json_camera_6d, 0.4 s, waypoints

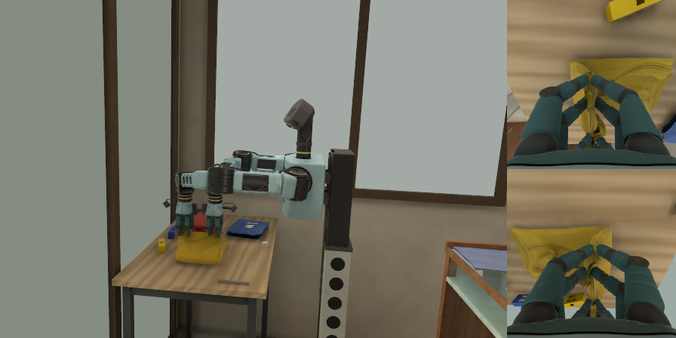R -160 265 1613, -4 98 20, -12 20 -97, 0, tips 18 -2 130, 19 14 130, -19 5 128, -19 -13 128. L -285 259 1625, -4 98 19, 11 -19 98, 0, tips 19 6 131, 19 -10 132, -19 -8 131, -19 9 131. Base. Camera 1450, 4 -99 -16
{"right": {"position": [-0.160, 0.265, 1.613], "rotation": [0.992, 0.060, -0.108, -0.118, 0.198, -0.973], "gripper": 0.000, "thumb": [0.018, -0.002, 0.130], "index": [0.019, 0.014, 0.130], "middle": [-0.019, 0.005, 0.128], "ring": [-0.019, -0.013, 0.128]}, "left": {"position": [-0.285, 0.259, 1.625], "rotation": [-0.993, -0.061, 0.104, 0.114, -0.188, 0.976], "gripper": 0.000, "thumb": [0.019, 0.006, 0.131], "index": [0.019, -0.010, 0.132], "middle": [-0.019, -0.008, 0.131], "ring": [-0.019, 0.009, 0.131]}, "base": [0.000, 0.000, 0.000]}

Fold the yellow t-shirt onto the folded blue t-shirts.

{"right": {"position": [-0.154, 0.273, 1.568], "rotation": [0.997, 0.051, -0.063, -0.071, 0.194, -0.978], "gripper": 0.000, "thumb": [0.018, 0.022, 0.114], "index": [0.019, -0.023, 0.107], "middle": [-0.019, -0.024, 0.107], "ring": [-0.019, 0.016, 0.111]}, "left": {"position": [-0.280, 0.268, 1.573], "rotation": [-0.997, -0.051, 0.057, 0.066, -0.193, 0.979], "gripper": 0.000, "thumb": [0.019, -0.020, 0.114], "index": [0.019, 0.029, 0.104], "middle": [-0.019, 0.027, 0.105], "ring": [-0.019, -0.028, 0.104]}, "base": [0.004, -0.018, -0.040]}
